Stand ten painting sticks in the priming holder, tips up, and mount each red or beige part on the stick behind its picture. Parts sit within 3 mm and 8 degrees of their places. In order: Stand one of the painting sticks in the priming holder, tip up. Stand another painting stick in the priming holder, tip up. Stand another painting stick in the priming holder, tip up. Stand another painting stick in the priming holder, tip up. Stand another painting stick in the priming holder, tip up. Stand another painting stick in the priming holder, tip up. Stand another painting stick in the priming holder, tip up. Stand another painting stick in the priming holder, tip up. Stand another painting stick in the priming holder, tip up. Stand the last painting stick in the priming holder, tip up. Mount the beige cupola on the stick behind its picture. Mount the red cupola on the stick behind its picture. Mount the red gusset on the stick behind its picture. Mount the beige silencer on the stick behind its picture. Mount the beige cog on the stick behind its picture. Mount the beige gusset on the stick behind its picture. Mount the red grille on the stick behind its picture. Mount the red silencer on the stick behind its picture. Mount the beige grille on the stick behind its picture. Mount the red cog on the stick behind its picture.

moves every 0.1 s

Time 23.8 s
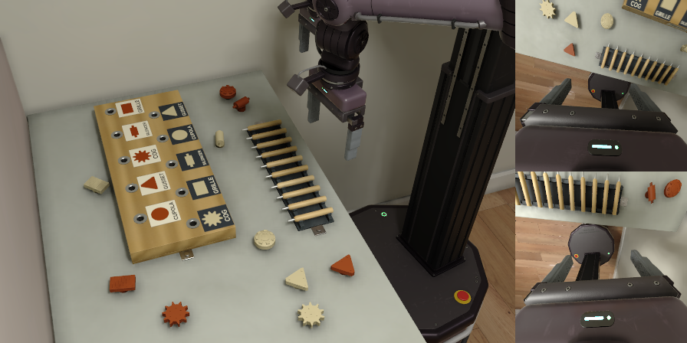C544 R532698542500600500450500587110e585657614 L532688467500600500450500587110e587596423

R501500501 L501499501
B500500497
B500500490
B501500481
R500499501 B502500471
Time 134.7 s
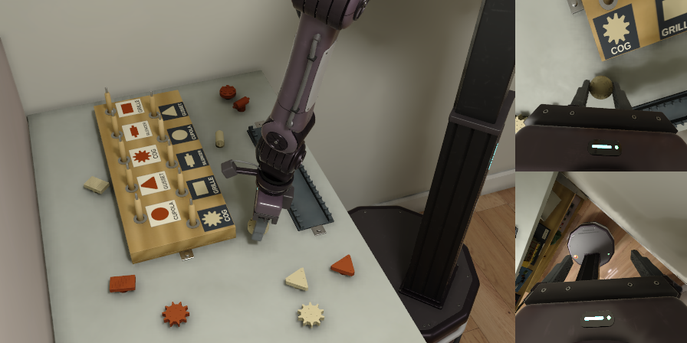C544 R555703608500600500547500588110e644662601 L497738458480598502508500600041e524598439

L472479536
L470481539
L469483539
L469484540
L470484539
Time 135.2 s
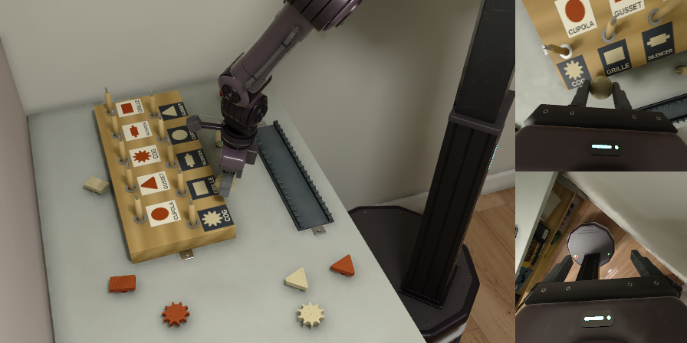C544 R555703608500600500547500588110e644662601 L480729479480598502508500600041e521599440

L470484540
L469485540e482514513
L469486540
L468485540
L470487539
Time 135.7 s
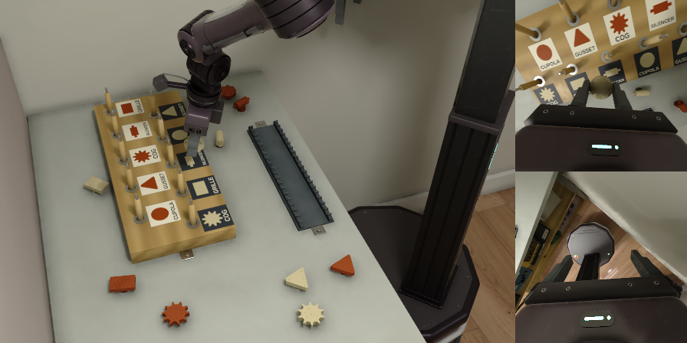C544 R555703608500600500547500588110e644662601 L462721500480598502508500600041e512608448

L469487540
L469487540
L470488539
L472491536e478509533
L479495528
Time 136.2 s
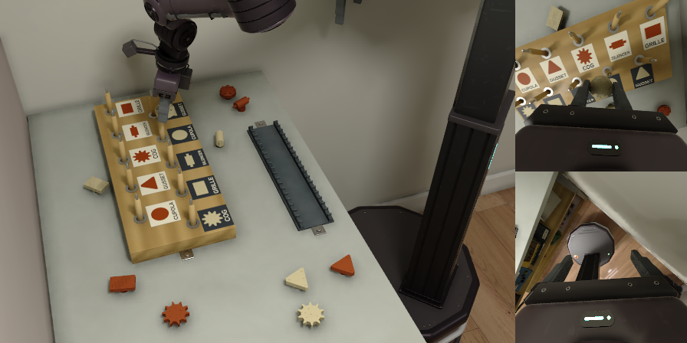C544 R555703608500600500547500588110e645662601 L445716521480598502508500600041e500615464

L486497519
L495501509500500501500
L500503502
L502503500
hold
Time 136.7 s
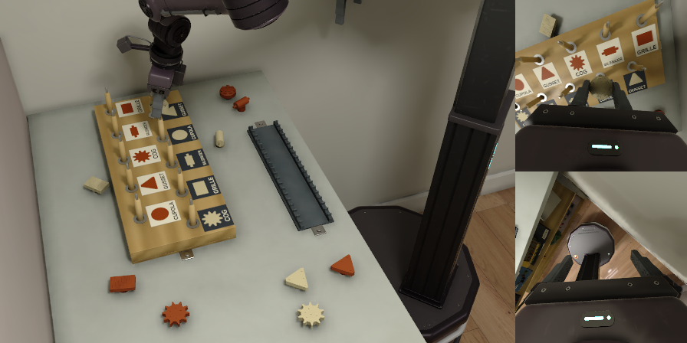C544 R555703608500600500547500588110e645662602 L443717524479598502508500600041e497617469

hold
hold
hold
hold
L501501499
L500504499
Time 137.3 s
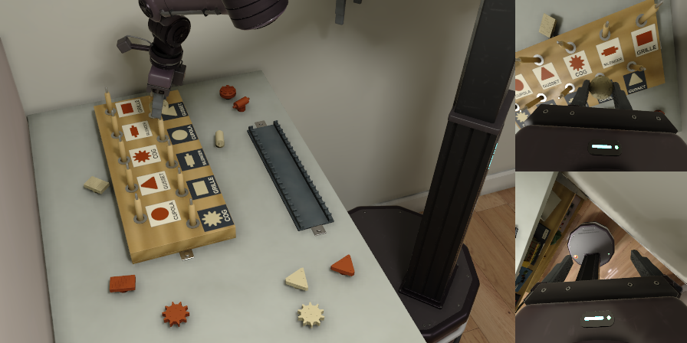C544 R555703608500600500547500588110e645662601 L442718524479598502508500600041e497617469

L500509500
L501512501
L502513500
L503518499500501499500
L503521499
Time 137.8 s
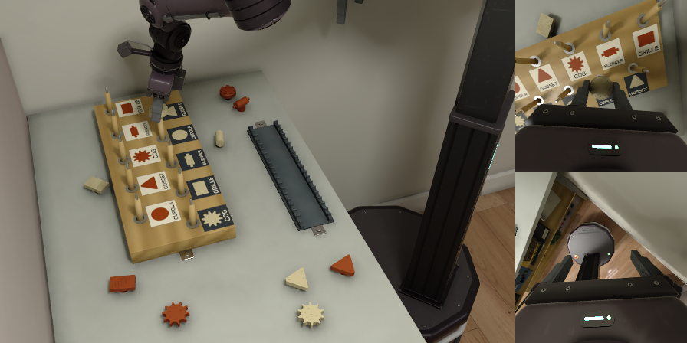C544 R556703608500600500547500588110e644662602 L442720525478598502508500600041e497619471

L502522499
L502520498
hold
hold
hold
L502510498
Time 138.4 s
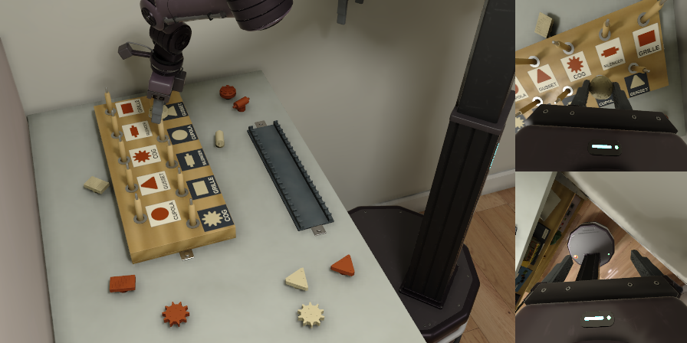C544 R556703608500600500547500588110e644663601 L442721525478598502508500600041e497619471

L502502499499500498522
L502500499
L502500499500500499500
hold
hold
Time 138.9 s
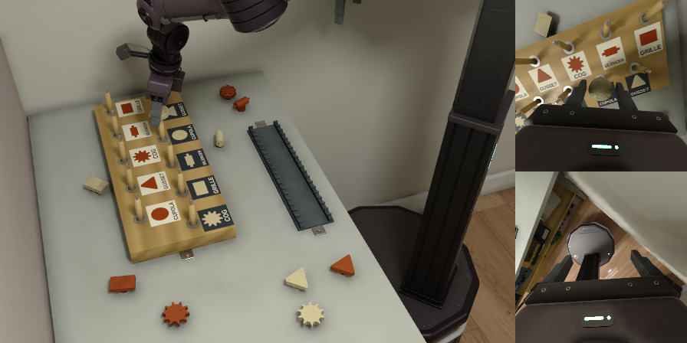C544 R555703608500600500547500588110e644663602 L442722524480598502508500600061e497619471

L502498501
L502497501
L502490500
L505484499
L516488504500502499500
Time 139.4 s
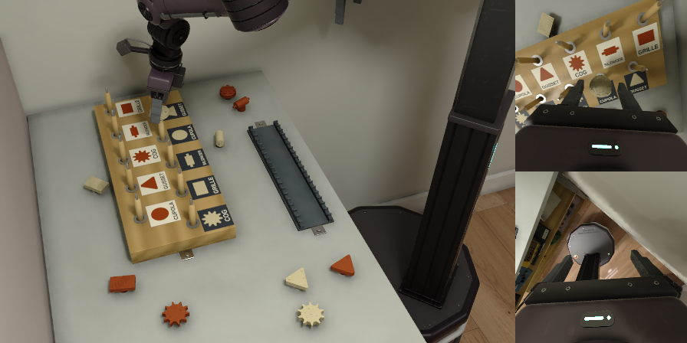C544 R555703608500600500547500588110e645662602 L443718524480598502508500600063e497618469

L528496512500505498500
L534504524499508496500e496503509
L535508535499509495500e492507520
L534511541499509495500
L532513542499510496500
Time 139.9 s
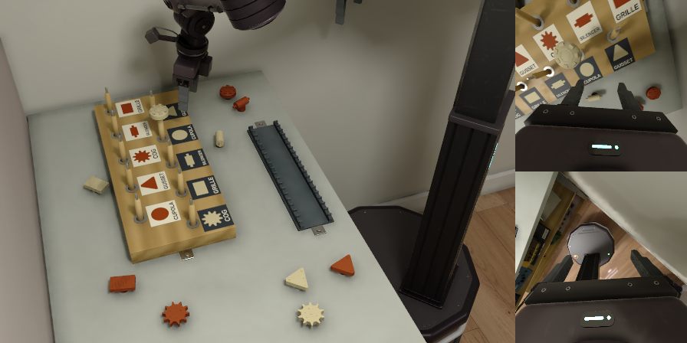C544 R555703608500600500547500588110e645662601 L459720539487599503522500597063e496620475

L531513542498510496500
L529513542498509496500
L527513543499509496500e495513542
L525514544499510496500e497512544
L521514542498509496500e500512546
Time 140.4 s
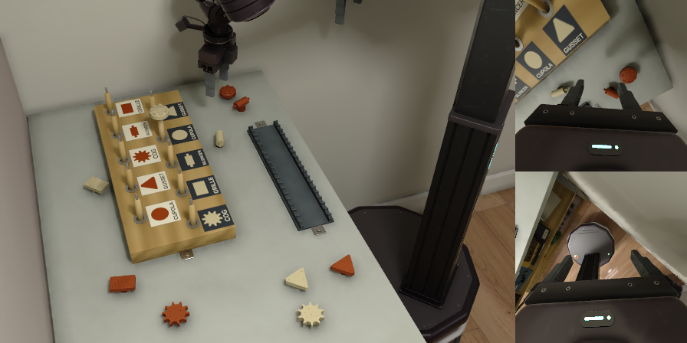C544 R555703608500600500547500588110e645662602 L474728562496600502540500592063e493628495

L517514538498508496500e503510545
L510510529499506498500
L504507519500503499500
L501506509
L501505503
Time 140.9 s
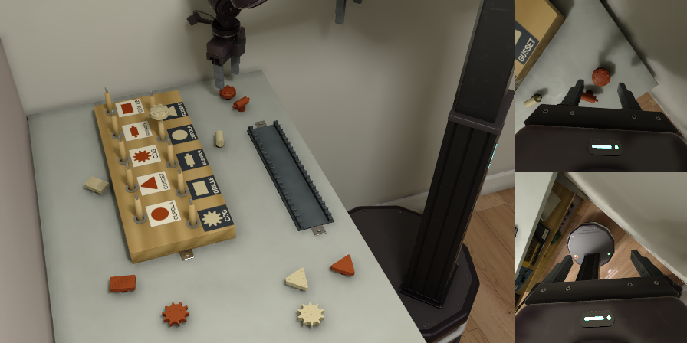C544 R555703608500600500547500588110e645662602 L478734576500600500548500588063e495632512

hold
hold
hold
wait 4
L500500498
hold
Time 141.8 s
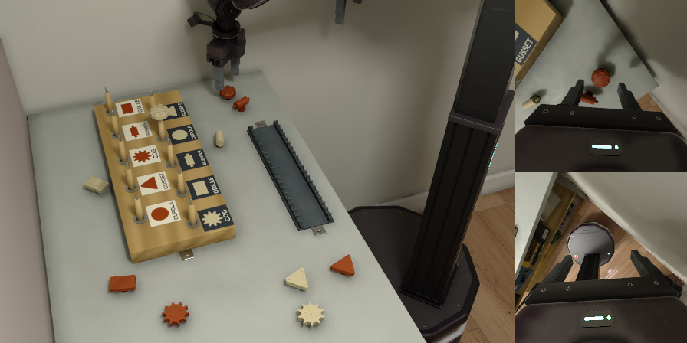C544 R555703608500600500547500588110e645662602 L478735576500600500548500588063e495632512

hold
hold
L501505500
L501512499
L501519499
L500521499
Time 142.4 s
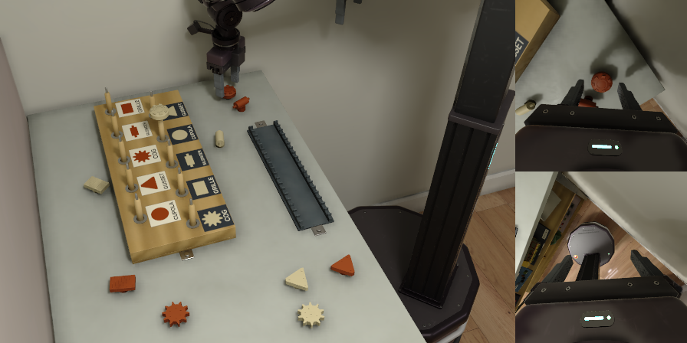C544 R555703608500600500547500588110e645662602 L478741576500600500548500588063e496634514

L500516500
L501509500
hold
hold
L501499500500500500460
L501500500500500500460
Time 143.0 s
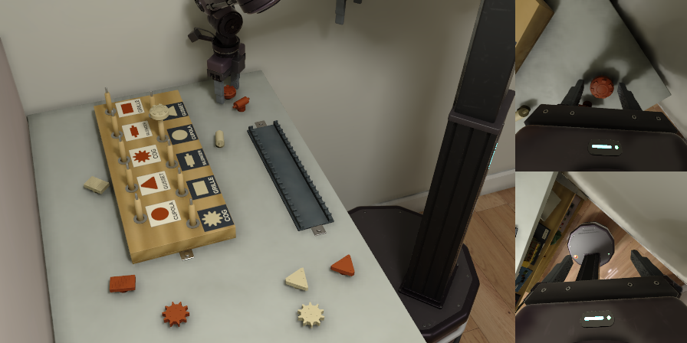C544 R555703608500600500547500588110e645662602 L478745576500600500548500588063e498636516

L501500500500500500460
L501499499500500500460
L501499499500500500460
L500499499500500500490
L501499500500500500490
